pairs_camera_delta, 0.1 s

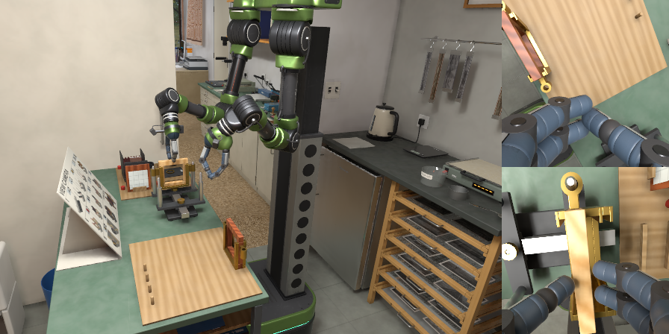R -321 -42 1453, -6 90 43, -39 -42 82, 15, tips 0 -18 145, 12 15 147, -12 15 147. L -126 22 1146, -21 95 23, -97 -23 7, 0, tips 0 6 145, 12 -3 146, -12 -3 146. Base. Camera 1605, 4 -93 -38

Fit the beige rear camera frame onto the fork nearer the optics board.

R: position x=-8 y=-43 z=+19 rotation rx=-1.4 ry=+3.9 rz=+2.2 grip=+10 thumb thumb_x=+0 thumb_y=-6 thumb_z=+0 index index_x=+0 index_y=+7 index_z=+0 middle middle_x=+0 middle_y=+7 middle_z=+0 | L: position x=+41 y=+65 z=-19 rotation rx=-1.2 ry=-14.1 rz=-11.9 thumb thumb_x=+0 thumb_y=+3 thumb_z=+0 index index_x=+0 index_y=-4 index_z=+0 middle middle_x=+0 middle_y=-4 middle_z=+0 | base forward=+0 left=+0 turn_left=+0.0
